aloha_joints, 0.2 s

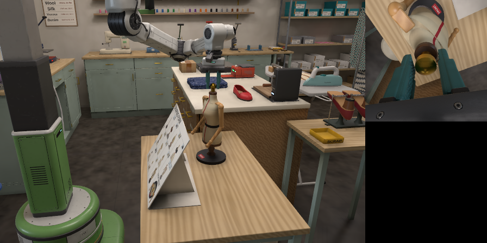R joints -47 65 79 118 -71 -110 -139, 694 -73 358, 0 0 -100, -96 27 0, 35. Torso joints 569. Base. Camera 388 -1273 654, 13 93 -35, 99 -14 -1
[-0.821, 1.132, 1.383, 2.057, -1.247, -1.924, -2.432, 0.37, 0.569, 0.000, 0.000, 0.000]

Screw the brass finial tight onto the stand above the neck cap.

[-0.813, 1.078, 1.341, 2.059, -1.208, -1.980, -2.801, 0.00, 0.569, 0.000, 0.000, 0.000]
